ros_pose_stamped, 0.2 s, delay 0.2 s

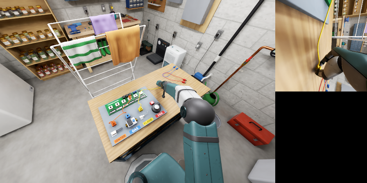R 504 611 15, 69 7 -72, -20 97 -10, 2, tips 15 35 124, 16 59 124, 6 45 63. Base. Head 58 52. Camera -20 237 684, 33 52 -79, 85 -53 0
pose: {position: {x: 0.5036, y: 0.6105, z: 0.0151}, orientation: {x: -0.112, y: 0.920, z: -0.010, w: 0.376}}
gripper: {position: 0.0025}
thumb: {thumb_x: 0.0152, thumb_y: 0.0346, thumb_z: 0.1235}
index: {index_x: 0.0163, index_y: 0.0590, index_z: 0.1240}
middle: {middle_x: 0.0061, middle_y: 0.0452, middle_z: 0.0628}
base: {forward: 0.0000, left: 0.0000, turn_left: 0.000}
head: {pan: 1.013, tilt: 0.908}

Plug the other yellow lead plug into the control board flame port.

pose: {position: {x: 0.5027, y: 0.6113, z: 0.0526}, orientation: {x: -0.108, y: 0.921, z: -0.009, w: 0.373}}
gripper: {position: 0.0001}
thumb: {thumb_x: 0.0172, thumb_y: 0.0466, thumb_z: 0.1195}
index: {index_x: 0.0173, index_y: 0.0490, index_z: 0.1210}
middle: {middle_x: 0.0060, middle_y: 0.0452, middle_z: 0.0628}
head: {pan: 1.010, tilt: 0.907}
